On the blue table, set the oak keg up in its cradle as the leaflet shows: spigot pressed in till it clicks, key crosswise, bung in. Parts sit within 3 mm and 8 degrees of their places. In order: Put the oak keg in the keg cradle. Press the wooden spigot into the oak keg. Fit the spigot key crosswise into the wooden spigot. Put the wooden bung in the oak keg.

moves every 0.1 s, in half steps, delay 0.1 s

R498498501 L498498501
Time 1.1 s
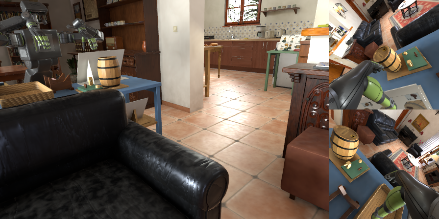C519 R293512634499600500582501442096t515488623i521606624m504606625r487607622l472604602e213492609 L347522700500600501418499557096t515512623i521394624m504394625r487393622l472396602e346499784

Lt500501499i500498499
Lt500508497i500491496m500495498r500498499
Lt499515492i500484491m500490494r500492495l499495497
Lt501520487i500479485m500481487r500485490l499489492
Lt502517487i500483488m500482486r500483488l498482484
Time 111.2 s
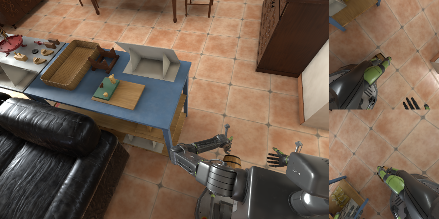C558 R635803342420545539552585509023t569587587i531621615m505630621r480622615l456603600e686742250 L593803356588545486538415463024t569413587i531378614m506370621r480378616l456397600e497734322

R500458498e500460498 L500458500e500460500
R500462498e500460500 L500462498e500460500
R500458500e500460500 L500458498e500460500
R500458500e500460500 L500458500e500460500
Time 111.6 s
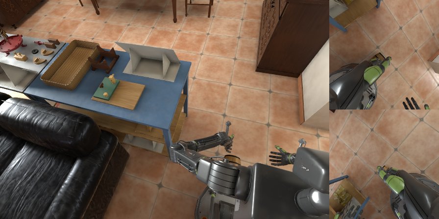C558 R635794342420545539552585509023t569587587i531621615m505630621r480622615l456603600e686733250 L593795355588545486538415463024t569413587i531378614m506370621r480378616l456397600e497725322

R498460498e500460500 L500458500e500460500
R498462498e498460500 L500462500e502460500
R500468500e496462501 L500468500e504462499
R500476500e496470501 L500476498e502470498
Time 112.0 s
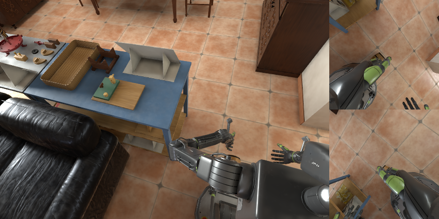C558 R635787342420545539552585509023t569587587i531621615m505630621r480622615l456603600e685725250 L593786356588545486538415462024t569413587i531378614m506370621r480378616l456397600e497716322

R500482500e500480500 L498482498e500480498
R500488498e500490500 L498488498e498490500
Re500496498
hold
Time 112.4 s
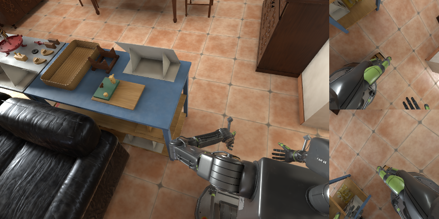C558 R635784342420545539552585509023t569587587i531621615m505630621r480622615l456603600e685722251 L593784355588545486538415463024t569413587i531378614m506370621r480378616l456397600e497714322

L500496500
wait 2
B500499501
B500494507
B500485519
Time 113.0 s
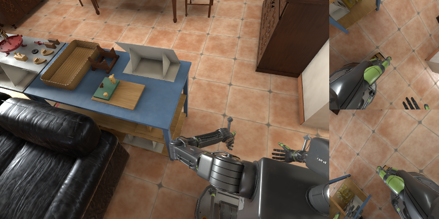C558 R635784343419545538552585509023t569587587i531621615m505630621r480622615l456603600e686722251 L593784356588545486538415463024t569413587i531378614m506370621r480378616l456397600e498713321

L502498498500500500500 B501474531
B501464543
B502456553
R502498498 B502449561
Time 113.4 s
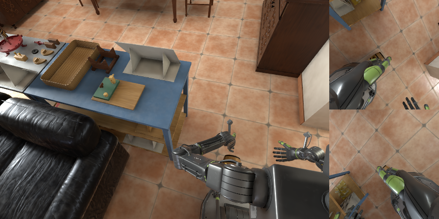C558 R638784344415545528550585516023t569587587i531621615m505630621r480622615l456603600e700722260 L595784352589545498542415468024t569413587i531378614m506370621r480378616l456397600e505714306

B503444568
B504440573
B504438575
B504438575
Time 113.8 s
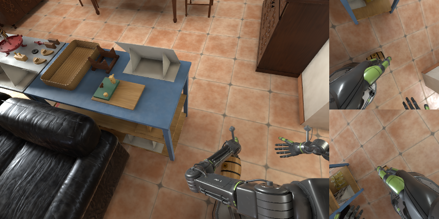C558 R643784349411545509546585526023t569587587i531621615m505630621r480622615l456603600e722722280 L599784347588545517548415478024t569413587i531378614m506370621r480378616l456397600e521713282

B504440573
L500498500 B503443569
B503448563
B502455555
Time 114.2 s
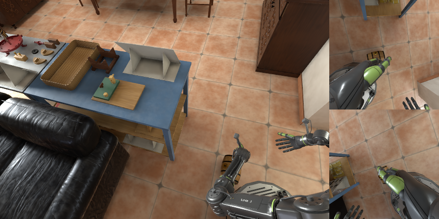C558 R647784354411545489539585535023t569587587i531621615m505630621r480622615l456603600e738722303 L605784343582545535552415489024t569413587i531378614m506370621r480378616l456397600e541713262

B501463545
B501472534
B501482522
B500491511
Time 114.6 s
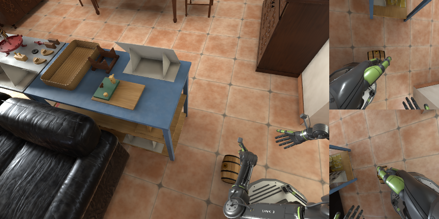C558 R648784357413545480535585539023t569587587i531621615m505630621r480622615l456603600e744722317 L607784341577545544553415495024t569413587i531378614m506370621r480378616l456397600e553713254

B500496505
B500495507
B500491515
B500486523
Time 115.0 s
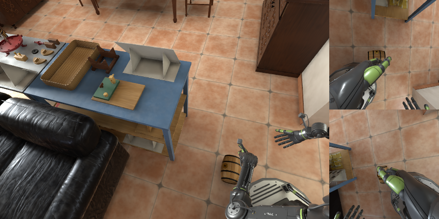C558 R647784357414545477534585541023t569587587i531621615m505630621r480622615l456603600e745722320 L606784340576545546553415496024t569413587i531378614m506370621r480378616l456397600e556713252

B501480529
B501476536
B502472543
B502469548
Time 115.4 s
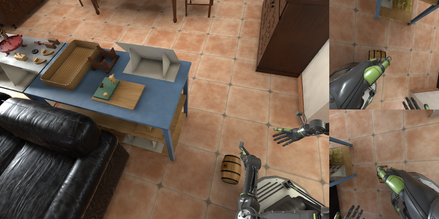C558 R646784359417545468529585544023t569587587i531621615m505630621r480622615l456603600e747722333 L607784338571545554553415502024t569413587i531378614m506370621r480378616l456397600e566713245

B503465554
B503462559
B503458564
B503456568
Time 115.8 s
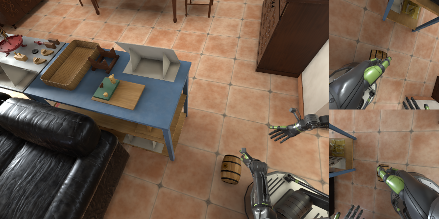C558 R642784362424545453521585549023t569587587i531621615m505630621r480622615l456603600e747722355 L608784335560545566552415511024t569413587i531378614m506370621r480378616l456397600e585713236

B504454571
B505451575
B505449578
B505448580
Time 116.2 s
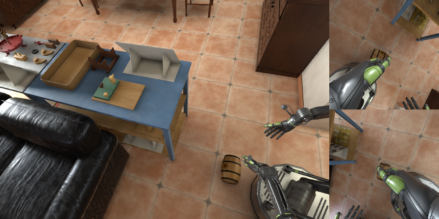C558 R638784365437545437509585552023t569587587i531621615m505630621r480622615l456603600e741722382 L611784330543545578548415523024t569413587i531378614m506370621r480378616l456397600e611713229

B505448581
B506447583
B506447582
B505446582
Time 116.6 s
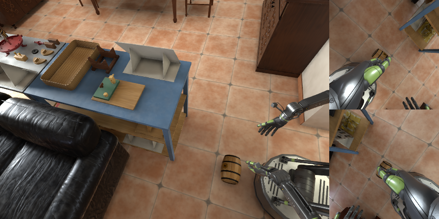C558 R631784367454545423496585553023t569587587i531621615m505630621r480622615l456603600e727722409 L615784327522545586541415534024t569413587i531378614m506370621r480378616l456397600e640713228

B505447581
B505448580
B505450578
B504451576
